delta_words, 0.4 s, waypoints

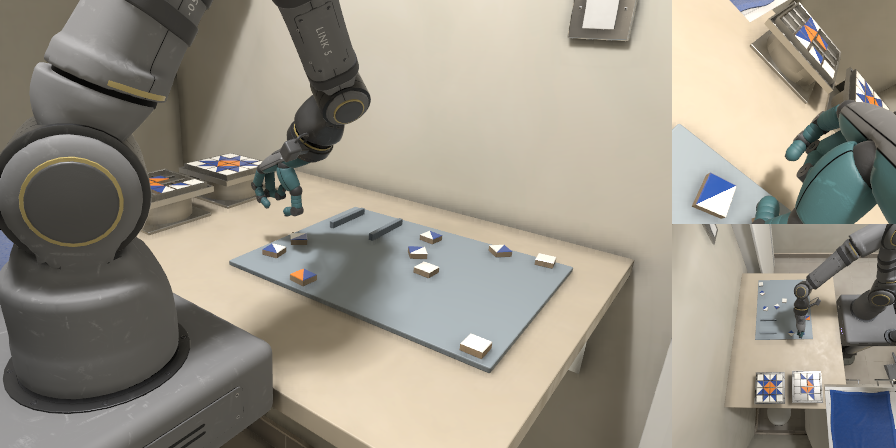R -78 278 752, 0 100 1, -73 -1 68, 22, tips 14 16 91, 14 63 92, 5 37 62. Base. Camera 346, 1 36 93, 100 -3 0

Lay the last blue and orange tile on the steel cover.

R right 45 down 26 near 95 cw 2 open 1t500500500i500500500m500500499 B500500500
